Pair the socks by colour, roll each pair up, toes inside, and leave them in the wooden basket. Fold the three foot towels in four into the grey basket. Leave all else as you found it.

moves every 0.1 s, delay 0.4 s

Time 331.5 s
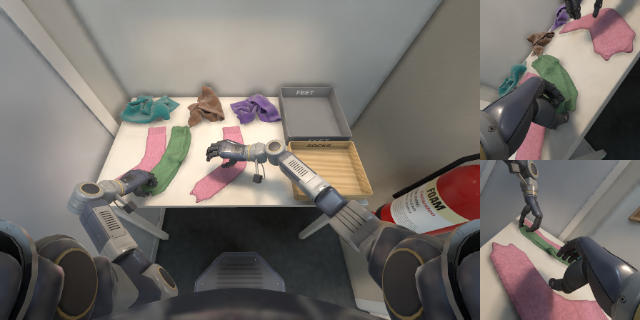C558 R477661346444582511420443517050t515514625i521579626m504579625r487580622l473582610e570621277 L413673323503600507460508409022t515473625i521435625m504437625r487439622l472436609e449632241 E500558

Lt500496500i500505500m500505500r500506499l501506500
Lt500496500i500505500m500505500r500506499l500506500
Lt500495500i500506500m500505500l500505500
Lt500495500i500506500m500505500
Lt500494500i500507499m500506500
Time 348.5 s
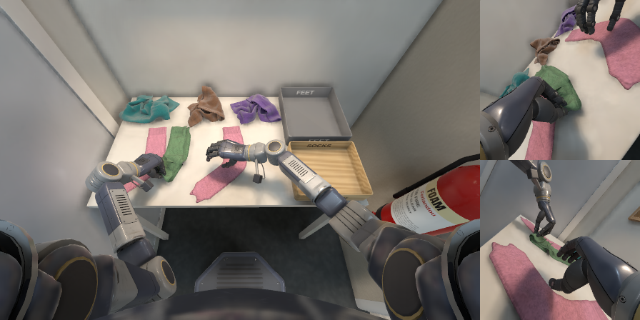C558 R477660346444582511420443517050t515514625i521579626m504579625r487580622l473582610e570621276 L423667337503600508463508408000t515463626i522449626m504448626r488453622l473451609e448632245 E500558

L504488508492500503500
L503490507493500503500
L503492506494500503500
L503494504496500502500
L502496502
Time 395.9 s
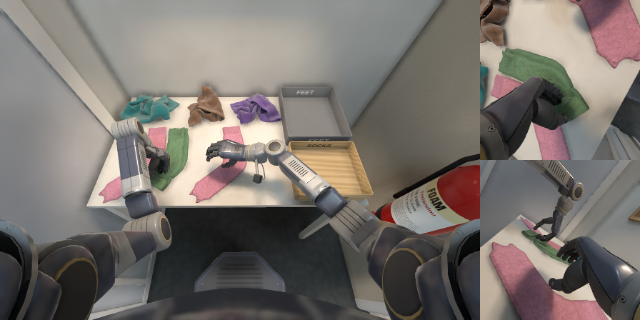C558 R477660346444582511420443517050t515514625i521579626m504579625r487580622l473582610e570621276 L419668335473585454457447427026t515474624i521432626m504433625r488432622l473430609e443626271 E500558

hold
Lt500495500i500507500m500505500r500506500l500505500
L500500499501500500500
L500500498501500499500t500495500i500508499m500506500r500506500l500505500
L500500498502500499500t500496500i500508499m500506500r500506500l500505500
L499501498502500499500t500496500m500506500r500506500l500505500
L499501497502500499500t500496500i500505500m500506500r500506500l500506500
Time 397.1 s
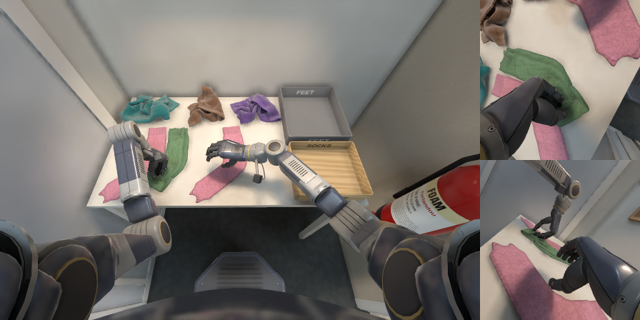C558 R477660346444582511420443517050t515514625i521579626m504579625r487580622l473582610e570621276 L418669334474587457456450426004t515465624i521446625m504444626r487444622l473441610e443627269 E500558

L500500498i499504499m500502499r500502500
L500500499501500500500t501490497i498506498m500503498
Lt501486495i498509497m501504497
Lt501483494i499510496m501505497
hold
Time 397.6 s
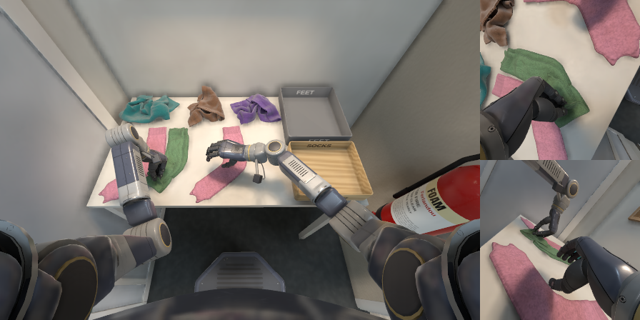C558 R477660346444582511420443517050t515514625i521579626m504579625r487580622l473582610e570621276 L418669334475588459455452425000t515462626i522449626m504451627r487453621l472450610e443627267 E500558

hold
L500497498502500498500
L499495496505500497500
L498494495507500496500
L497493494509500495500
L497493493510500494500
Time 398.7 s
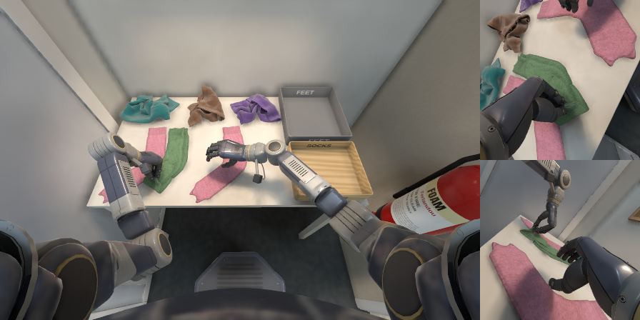C558 R477660346444582511420443517050t515514625i521579626m504579625r487580622l473582610e570621276 L417666332485595475451470418000t515462625i522449626m504451626r487453621l472451610e444629261 E500558

L495498489511500494500
L495498490510500494500
L496499491507500495500
L497499493505500497500
L498499496503500498500
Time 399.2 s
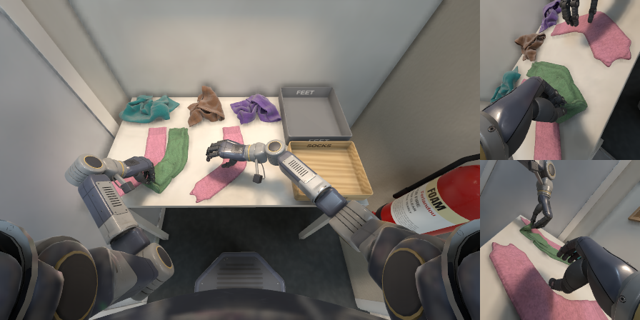C558 R477660346444582511420443517050t515514625i521579626m504579625r487580622l473582610e570621276 L415665328496600494449493414000t515462625i522449626m504451626r487453621l472451610e445631252 E500558

hold
hold
L501500500
L501500499
L499500497502500499500
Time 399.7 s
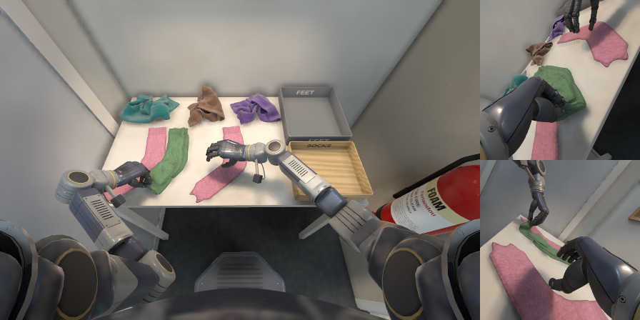C558 R477660346444582511420443517050t515514625i521579626m504579625r487580622l473582610e570621276 L413664325504600507449509414000t515462625i522449626m504451626r487453621l472451610e447631248 E500558

L497500494504500498500
L496501491506500497500
L495503488508500495500
L494504488509500494500
L493504488509500495500
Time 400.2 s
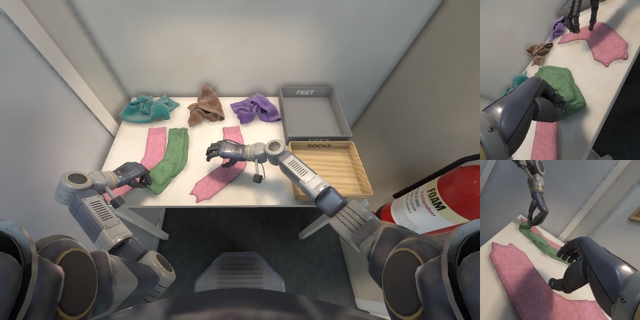C558 R477660346444582511420443517050t515514625i521579626m504579625r487580622l473582610e570621276 L412664324505599509449511414000t515461625i522449626m504451626r487453621l472451610e447631248 E500558

L494506489508500495500
L495507490507501496500
L496508491506501497500
L496508492505500497500
L497507494504500497500
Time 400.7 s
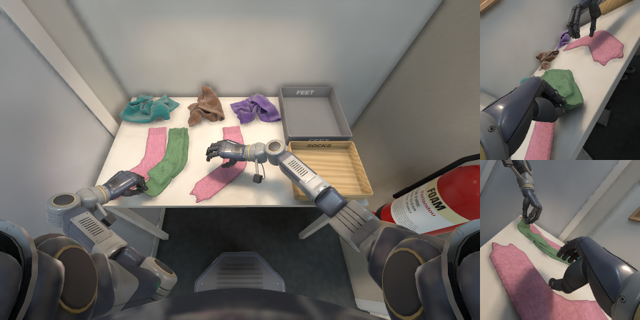C558 R477660346444582511420443517050t515514625i521579626m504579625r487580622l473582610e570621276 L409666319514596524451528417000t515461625i522449626m504451626r487453621l472451610e448632245 E500558

L498505496503500498500
L499503497502500499500
hold
hold
hold
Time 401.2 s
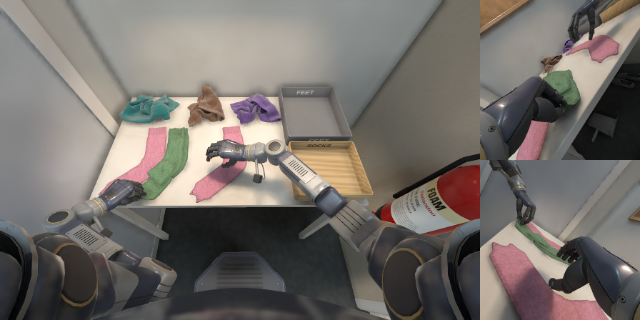C558 R477660346444582511420443517050t515514625i521579626m504579625r487580622l473582610e570621277 L407671316520592534453539421000t515461625i522449626m504451626r487453621l472451610e448632245 E500558

Lt501487495i498508497m500504498r500498500l500498500
Lt501495498i499500499m500497499r500493501l499494500
L500498499t500504499i499491500m500490499r500490500l499489500
Lt501507500i499490500m500489499r500486501l500488500
Lt501509500i499490499m500490500r500490500
Lt500505500i500495500m500495500l501494500
Li500498500
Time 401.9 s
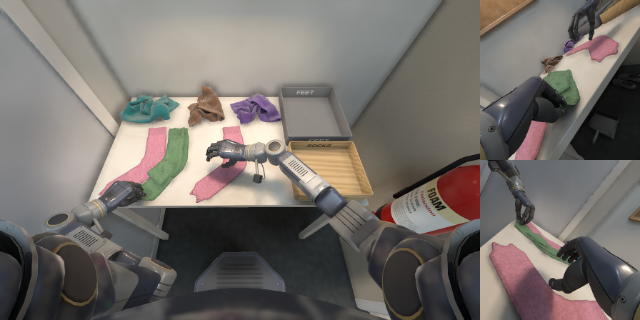C558 R477660346444582511420443517050t515514625i521579626m504579625r487580622l473582610e570621277 L407671316521591535453540422000t514461625i522448626m504450626r487451622l472449610e448632246 E500558

hold
hold
L501499500
hold
L501498499
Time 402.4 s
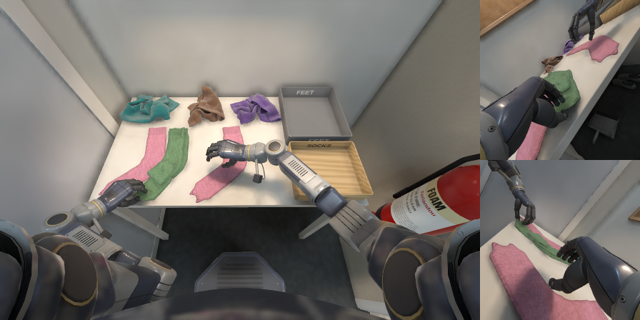C558 R477660346444582511420443517050t515514625i521579626m504579625r487580622l473582610e570621277 L407671315521591535453540422016t515469624i521437625m504438625r487437622l472435610e448632246 E500558

hold
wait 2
L498495496499500501500t500505500i500496500m500495500r500495500l500495500
L497490493497500502500
L498485494494500504500
L500482498492500505500
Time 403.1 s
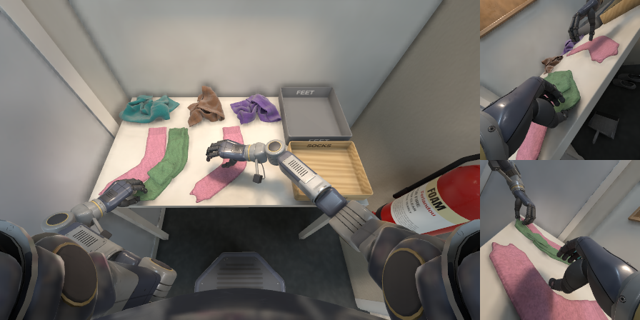C558 R477660346444582511420443517050t515514625i521579626m504579625r487580622l473582610e570621277 L407671316521591535453540422016t515469624i521437625m504438625r487437622l472435610e448632246 E500558

L503479504491500505500i500499500
L506478509490500506500
L508486512492500505500
L508495513494500504500
L509499515495500503500
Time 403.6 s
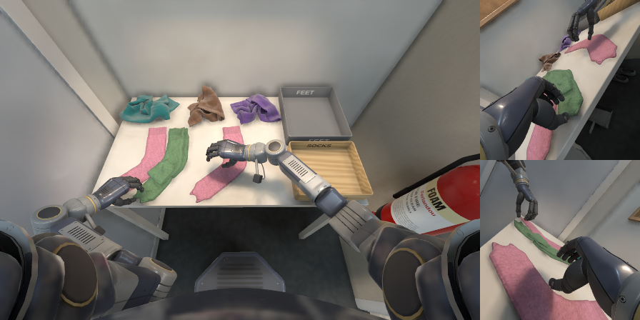C558 R477660346444582511420443517050t515514625i521579626m504579625r487580622l473582610e570621277 L406664314515596525451529418025t515474624i521433625m504433625r487432622l472430610e448632246 E500558

L510499516496500503500
L511499518496500502500
L511499521496500502500
L512500523496500503500
L513499525496500503500
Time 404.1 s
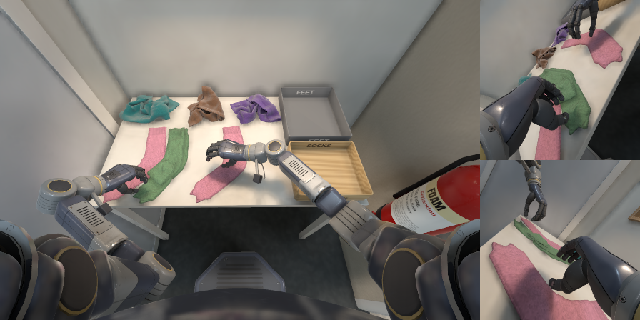C558 R477660346444582511420443517050t515514625i521579626m504579625r487580622l473582610e570621277 L410659321507599512449514415026t515474624i521433625m504433625r487432622l472430610e447631248 E500558

L514499525496500503500
L513499524497500503500
L511499519498500502500
L508499514498499501500
L505499507
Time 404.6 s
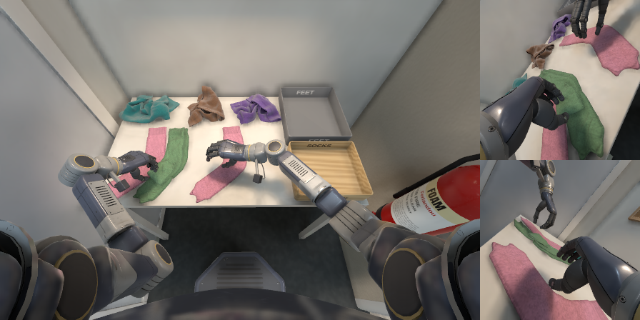C558 R477660346444582511420443517050t515514625i521579626m504579625r487580622l473582610e570621276 L416659333502600503449504414026t515474624i521433625m504433625r487432622l472430610e445631254 E500558

hold
L500499499
hold
L500500500t500501500i500499500m500499500r500499500l500499500
L502502503500501500500
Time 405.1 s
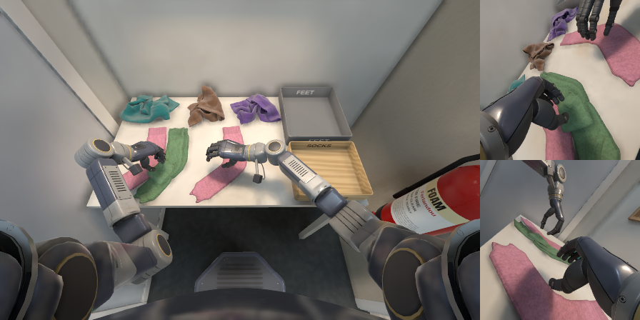C558 R477660346444582511420443517050t515514625i521579626m504579625r487580622l473582610e570621276 L420659341500600499449499414026t515474624i521433625m504433625r487432622l472430610e444629260 E500558

L504504506
L506507508501501500500
L507509509501502500500
L506511508500502500500
L504513505500502500500
L502514502
L501513500
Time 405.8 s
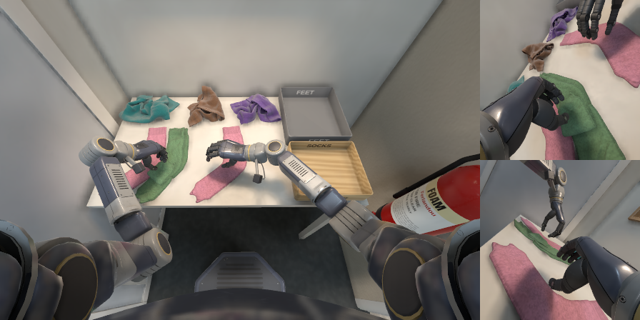C558 R477660346444582511420443517050t515514625i521579626m504579625r487580622l473582610e570621276 L421661344500600500448500415028t515475624i521432625m504432625r487431622l472430610e444629261 E500558

L501511499
L500508499
L500505499
hold
hold
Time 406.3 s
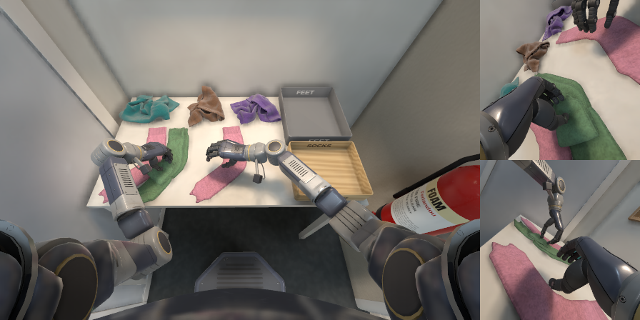C558 R477660346444582511420443517050t515514625i521579626m504579625r487580622l473582610e570621276 L423669347500600500446500416028t515475624i521432625m504432625r487431622l472430610e444629262 E500558

hold
Lt500495500i500505500m500505500r500506500l500505500
hold
L500499499t500495500i500506500m500505500r500506500l500506500
Lt500496500i500506500m500505500r500506500l500506500
Lt500496500i500506500m500505500r500506500l500506500
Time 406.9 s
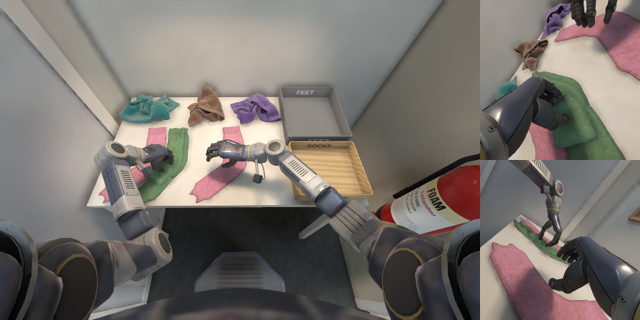C558 R477660346444582511420443517050t515514625i521579626m504579625r487580622l473582610e570621276 L423671347500600500446500416027t515474624i521432625m504432625r487431622l472430610e444629261 E500558

Lt500496500i500506500m500505500r500506500l500506500
Lt500496500i500506500m500505500r500506500l500506499
Lt500495500i500506500m500505500r500506500l501506499
Lt500495500i500507499m500505500r500506499l501506500
Lt500495500i500507499m500505500r500506499l500505500
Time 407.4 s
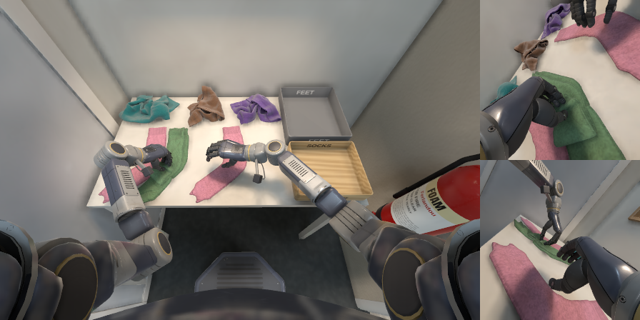C558 R477660346444582511420443517050t515514625i521579626m504579625r487580622l473582610e570621276 L423671347500600500446500416011t515467624i521441626m504440625r487442622l472440610e444629261 E500558

Lt500494500i500506499m500505500r500505500l500505500
Lt500493500m500506500
Lt500491499i500505498
Lt501490497i499505498m500502499
Lt501485495i499508497m501504497
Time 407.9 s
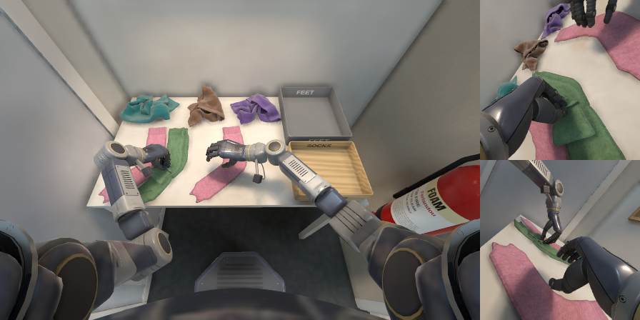C558 R477660346444582511420443517050t515514625i521579626m504579625r487580622l473582610e570621276 L423671347500600500446500416001t515463625i521448626m504447626r487450621l472448609e444629261 E500558

Lt502480493i499509496m501505497
Lt502480494
L500499498
hold
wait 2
L500499498
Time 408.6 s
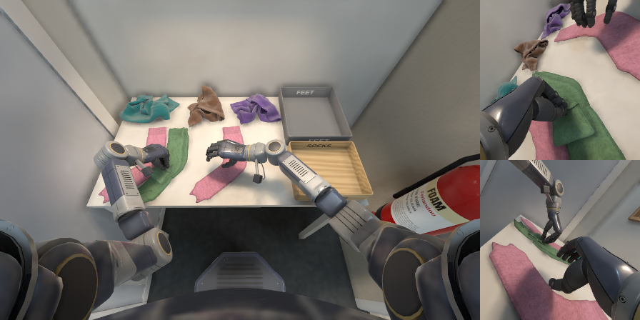C558 R477660346444582511420443517050t515514625i521579626m504579625r487580622l473582610e570621276 L423671347500600500446500416000t514463626i522451625m504451626r487453622l472451609e444629261 E500558

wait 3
L500500498
hold
L500499499
hold
hold
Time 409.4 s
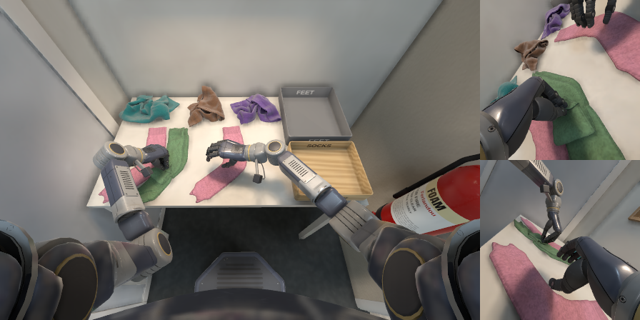C558 R477660346444582511420443517050t515514625i521579626m504579625r487580622l473582610e570621276 L423671346500600500446500416000t514463626i522452625m504451626r487453622l472451609e444629261 E500558

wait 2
L500496499
L499493498
L498490496
L498487495
L498486494
L497487494501500499500
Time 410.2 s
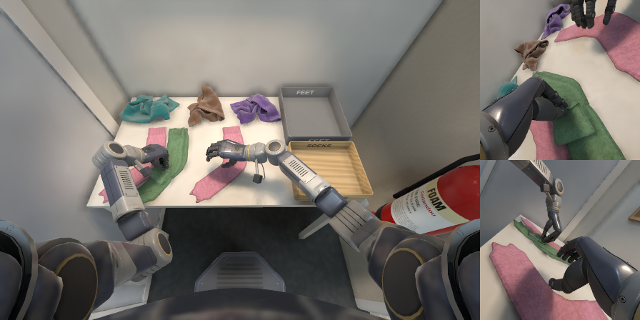C558 R477660346444582511420443517050t515514625i521579626m504579625r487580622l473582610e570621276 L423670346500600500446500416000t514463626i522452625m504451626r487453622l472451609e444629261 E500558

L496488492502500498500
L495488490503500498500
L494490489504500498500
L493491490503500498500
L495493491502500499500
